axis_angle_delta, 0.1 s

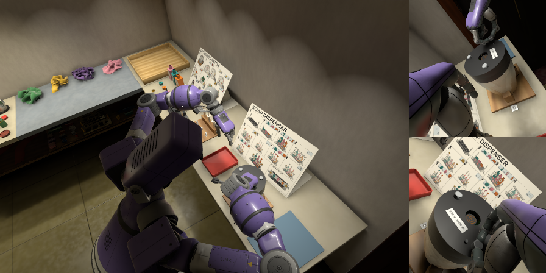R 423 -71 212, 0 -1 -100, 92 40 0, 4, tips 18 33 106, 19 59 108, 7 44 64, -10 42 57. L 484 184 261, 1 0 -100, -18 98 0, 45, tips 15 -6 124, 15 -88 125, 7 -44 74, -10 -40 66. Base. Camera 105 -502 1151, 26 63 -74, 87 -48 -11

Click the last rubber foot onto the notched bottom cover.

right position: 0.0 1.8 -0.1; rotation: 0.13 -0.05 -0.99 3.6; gripper: 0.0; thumb: 0.0 0.2 -0.1; index: 0.1 -0.5 -0.3; middle: 0.0 0.0 0.0; ring: 0.0 0.0 0.0
left position: 0.0 0.0 0.0; gripper: 4.5; thumb: -0.1 0.1 0.0; middle: 0.0 0.0 0.0; ring: 0.0 0.0 -0.1
